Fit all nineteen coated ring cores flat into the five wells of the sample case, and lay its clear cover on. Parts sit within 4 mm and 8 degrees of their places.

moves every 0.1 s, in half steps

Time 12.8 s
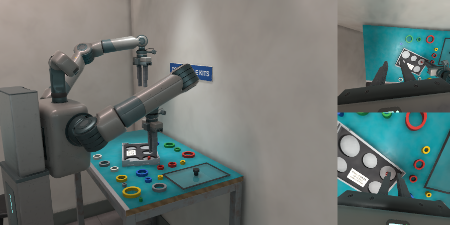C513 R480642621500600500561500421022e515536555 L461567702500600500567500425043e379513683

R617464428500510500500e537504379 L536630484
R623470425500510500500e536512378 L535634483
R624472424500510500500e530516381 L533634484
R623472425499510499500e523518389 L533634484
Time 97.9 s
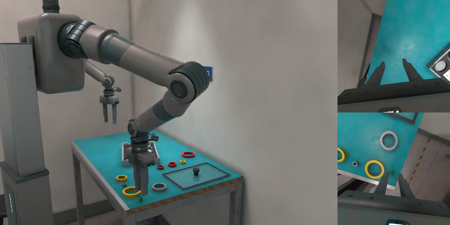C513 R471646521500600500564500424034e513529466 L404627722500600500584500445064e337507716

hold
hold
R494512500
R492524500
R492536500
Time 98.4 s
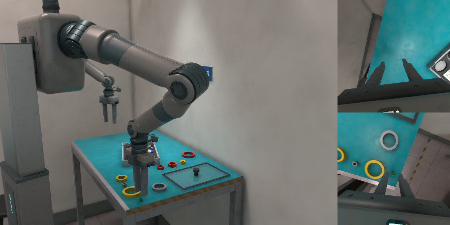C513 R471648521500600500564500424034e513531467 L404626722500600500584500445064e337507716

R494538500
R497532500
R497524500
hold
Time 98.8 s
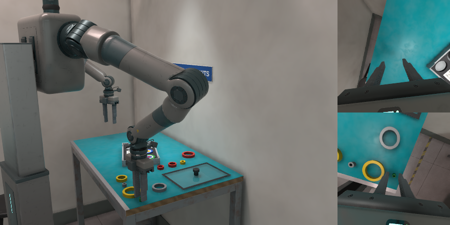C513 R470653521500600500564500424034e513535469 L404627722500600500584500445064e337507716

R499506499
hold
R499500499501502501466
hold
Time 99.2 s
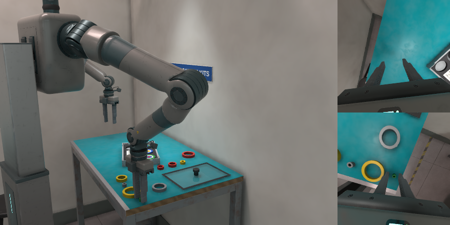C513 R470654521500600500564500423034e513535470 L404627722500600500584500445064e337507716

hold
R499498499500500500500
hold
hold
R499486499
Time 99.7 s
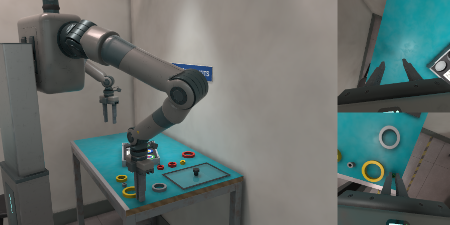C513 R470654521500600500564500423013e513535469 L404627722500600500584500445064e337507716

R499468499
R498438509
R494418524
R487424561
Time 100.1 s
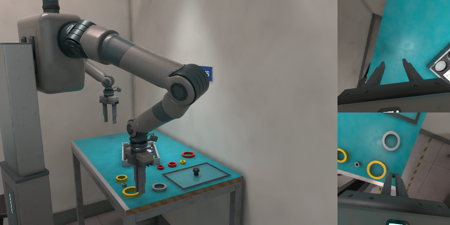C513 R470645523500600500564500423013e513531467 L404626722500600500584500445064e337507716

R480444599e532528581
R474470629e539556626
R472486643
R473494648
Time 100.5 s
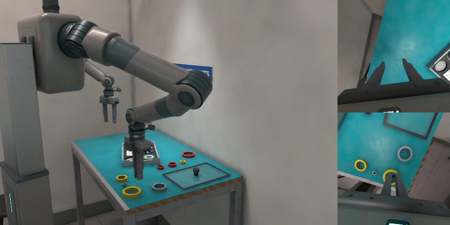C513 R466640543500600500564500423013e518537482 L404627722500600500584500445064e337507716

R471498647
R470498646
R471498644501498499500
R471496647
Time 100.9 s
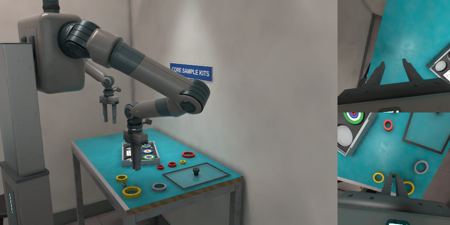C513 R462640566500600500564500423013e520547507 L404627722500600500584500445064e336507716

R473496648e491528655
R471498647
R472498646
R472498646
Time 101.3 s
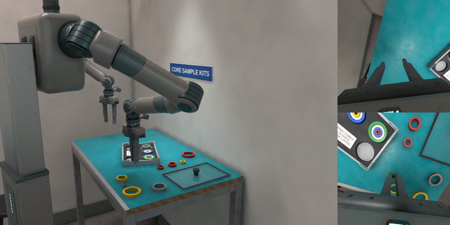C513 R458640590500600500565500424013e518552531 L404627722500600500584500445064e336507716

R472496646
R471496644
R472496646
R474498644
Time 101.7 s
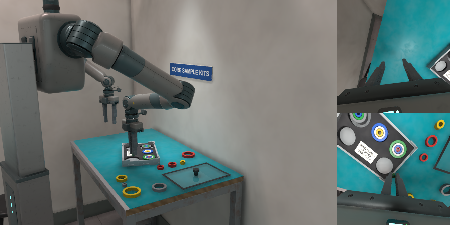C513 R453640614500600500565499424013e512553552 L404627722500600500584500445064e336507716

R472498646
R474498644
R472496646
R474496644
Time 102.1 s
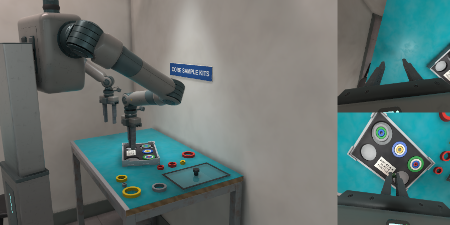C513 R449640637500600499565499424013e503553571 L404627722500600500584500445064e336507716

R472496643503498500500
R472500640
R475506631
R480514604
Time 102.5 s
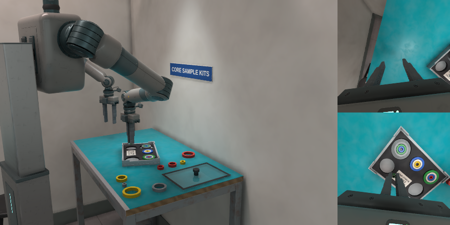C513 R445640659500600499565500424013e490551588 L404627722500600500584500445064e336507716

R488522573
R495522538
R499518516
R500510503
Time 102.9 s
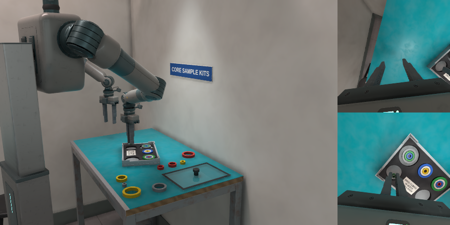C513 R443644667500600500565500424013e482552594 L404627722500600500584500445064e336507716

hold
hold
hold
hold
hold
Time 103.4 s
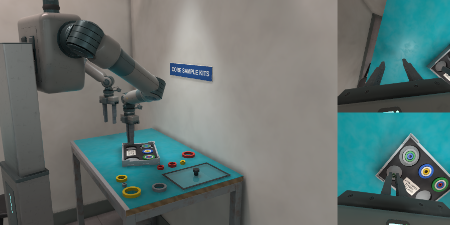C513 R443644667500600500565500424013e482552594 L404627722500600500584500445064e336507716

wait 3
R501498496
hold
hold
R503506494
R504516493
R504526493
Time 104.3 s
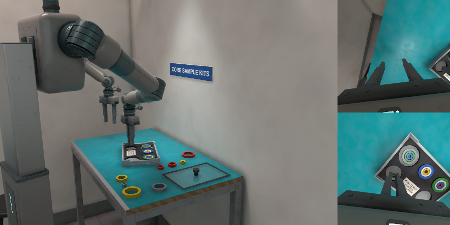C513 R444646666500600500565500424013e482552594 L404627722500600500584500445064e336507716

R501530496
R500526497500500500500
R500522497
R500512497
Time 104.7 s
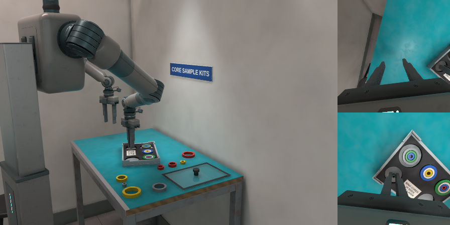C513 R444650666500600500565500424013e480554594 L404627722500600500584500445064e336507716

hold
hold
hold
R500498497500500500510
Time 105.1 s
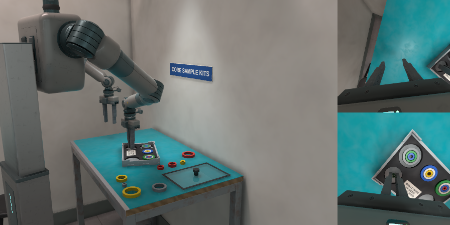C513 R444651666500600500565500424013e480555594 L404627722500600500584500445064e336507716

R500498497500500500506
hold
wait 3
R500486497
R500472492
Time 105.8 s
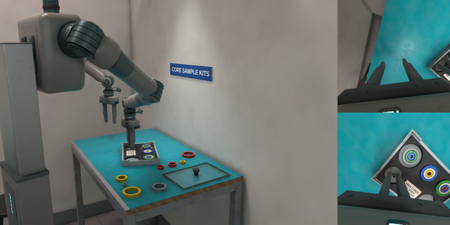C513 R444651666500600500565500424019e480555594 L404627722500600500584500445064e336507716

R501454469500496500500
R502448439500490500500
R504458404500484500500e572494442
R506474375500480500500 L500498497500500500500
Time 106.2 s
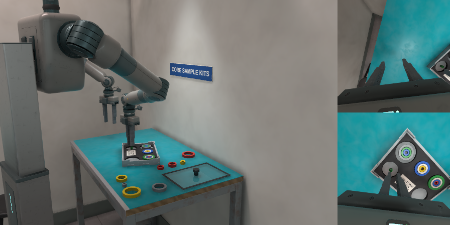C513 R444644659500600500568500427019e488552589 L404627722500600500584500445064e336507716

R507490360499478501500
R508496352499478501521
R506498351499478501500
R505500350499478501500
